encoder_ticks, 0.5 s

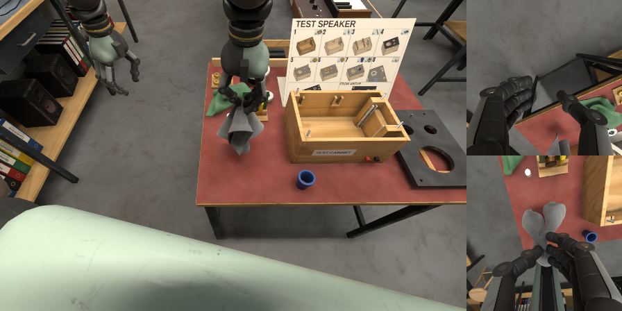R joints 140 -7 -124 93 -46 48 -87, 480 80 1064, 0 0 -100, 17 -98 0, 3, tips 0 -11 143, 23 12 147, 0 9 148, -23 12 146. L joints 128 53 -132 86 -82 22 -85, 548 448 1000, 0 1 -100, 94 -35 -1, 40, tips 0 30 145, 23 -28 146, 0 -28 146, -23 -28 147. Torso joints 691. Base. Camera 122 19 1404, 52 12 -85, 23 -97 0
3645,1972,635,3102,1530,2590,1061,3,0,-11,143,23,12,147,0,9,148,-23,12,146,3508,2648,544,3022,1113,2300,1087,40,0,30,145,23,-28,146,0,-28,146,-23,-28,147,691,0,0,2048

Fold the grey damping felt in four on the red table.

3663,1972,638,3089,1522,2617,1053,0,0,-9,142,23,11,146,0,3,145,-23,12,146,3508,2648,544,3021,1113,2300,1087,40,0,30,145,23,-28,146,0,-28,146,-23,-28,146,691,0,0,2048
